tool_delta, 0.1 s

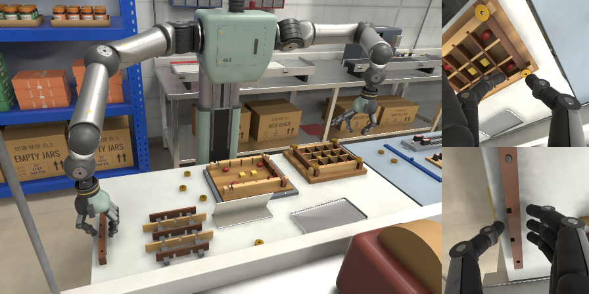R -327 678 647, 8 100 3, 95 -8 31, 31, tips 0 -25 145, 23 24 147, 0 24 147, -23 24 147. L 597 542 1114, 0 100 0, 94 0 -35, 28, tips 0 24 145, 23 -101 131, 0 -22 147, -23 -103 129. Base. Camera 713, 2 50 86, 100 -4 0

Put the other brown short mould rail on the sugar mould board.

R500500507500500500499t500500500i500500500m500500500r500500500 L500500500500500500499t500500500i500497497m500501500r500499500 B500500500
